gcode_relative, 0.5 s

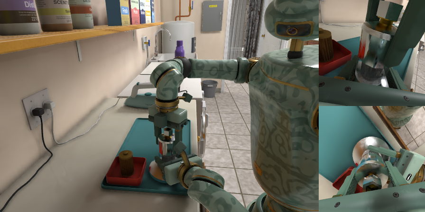R 473 35 110, -1 0 -100, -80 60 1, 61. L 476 28 54, 41 -89 -21, -91 -42 0, 60. Base. Camera 492 600 470, 1 -92 -38, -100 0 -3

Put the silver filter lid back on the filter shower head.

T1 G91 G1 X0.3 Y-0.1 Z0.3 A0.1 B-0.3 C2.7 S72.0
T2 G91 G1 X0.0 Y0.0 Z0.0 A0.0 B0.0 C0.0 S54.4
